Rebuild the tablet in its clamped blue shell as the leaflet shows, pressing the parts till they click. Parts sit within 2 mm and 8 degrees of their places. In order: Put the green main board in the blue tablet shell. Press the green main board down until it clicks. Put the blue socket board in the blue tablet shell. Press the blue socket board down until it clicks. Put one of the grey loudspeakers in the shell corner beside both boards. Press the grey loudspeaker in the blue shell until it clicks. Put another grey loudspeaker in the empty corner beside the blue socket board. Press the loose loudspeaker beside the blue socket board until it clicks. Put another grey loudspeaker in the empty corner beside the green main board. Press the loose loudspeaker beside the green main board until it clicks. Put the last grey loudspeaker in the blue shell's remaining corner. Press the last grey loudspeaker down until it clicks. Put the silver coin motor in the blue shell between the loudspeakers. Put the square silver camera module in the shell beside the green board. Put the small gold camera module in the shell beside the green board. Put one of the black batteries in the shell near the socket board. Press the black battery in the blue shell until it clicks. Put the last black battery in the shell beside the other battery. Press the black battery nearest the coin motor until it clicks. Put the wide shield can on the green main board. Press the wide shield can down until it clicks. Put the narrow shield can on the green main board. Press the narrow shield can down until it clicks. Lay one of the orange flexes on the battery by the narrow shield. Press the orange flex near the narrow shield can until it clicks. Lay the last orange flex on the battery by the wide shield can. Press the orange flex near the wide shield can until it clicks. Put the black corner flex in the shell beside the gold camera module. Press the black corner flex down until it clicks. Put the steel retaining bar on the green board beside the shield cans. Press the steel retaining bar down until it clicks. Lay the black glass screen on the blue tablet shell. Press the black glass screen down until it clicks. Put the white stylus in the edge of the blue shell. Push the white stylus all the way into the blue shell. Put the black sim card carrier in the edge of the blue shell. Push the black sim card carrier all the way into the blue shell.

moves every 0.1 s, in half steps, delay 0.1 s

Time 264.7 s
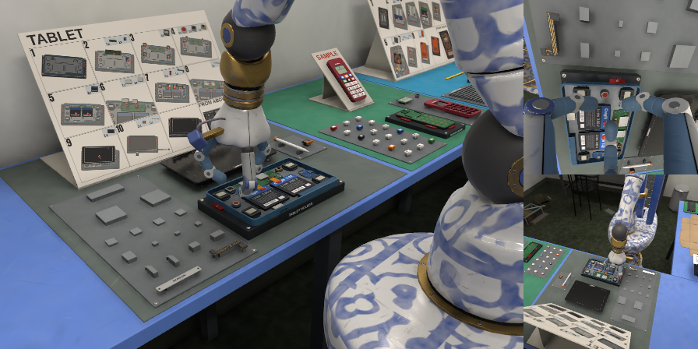C526 R490592420493599509482490598032t500473633i519511633m481511633e533472372

R488514385483566493500t500506500i495497500m504497500e488502449
R491512405488554493500t500506500m502499500
R492510426489542494500t500504500i498499500
R494506452493530496500t500504500
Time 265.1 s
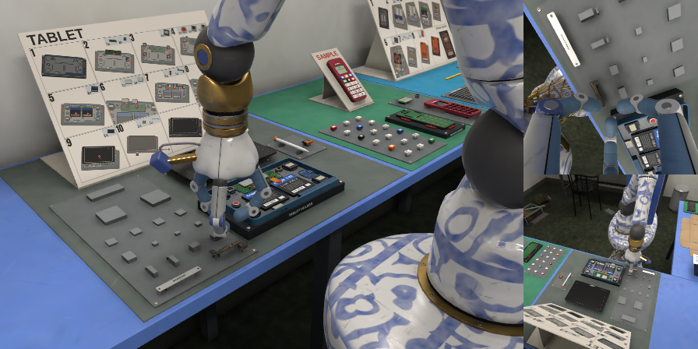C526 R487595400499600502521498598021t500479633i515509633m485509633e531473364

R496502469495518497500t500502500
R498500486496508498500t500504498i494496496m506496497
Rt500502500i499500500m500500501
R500500500t500504498i495497497m505497497
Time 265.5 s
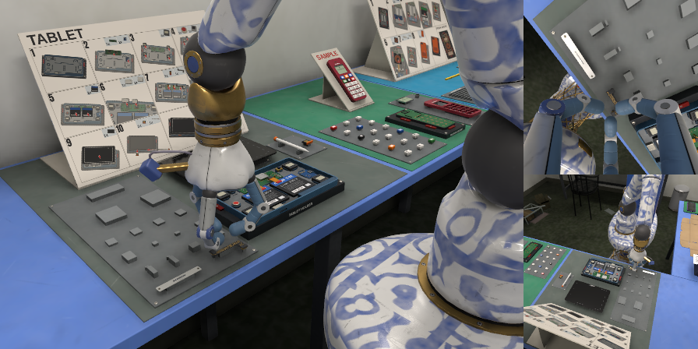C526 R487595395501600500530500596014t500483632i512507631m488507631e531473362

Rt500501501i503502502m497502501
R500502500
R502512501
R504522502
R504528502
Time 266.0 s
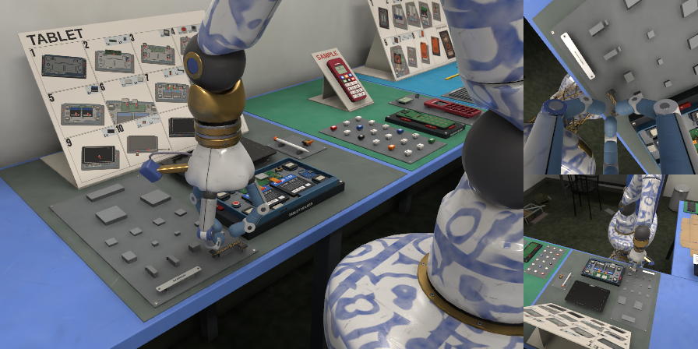C526 R487596395500600500529500596017t500484632i514508632m486508632e530473362

R504526502
R502522501
R500518500
R500512500
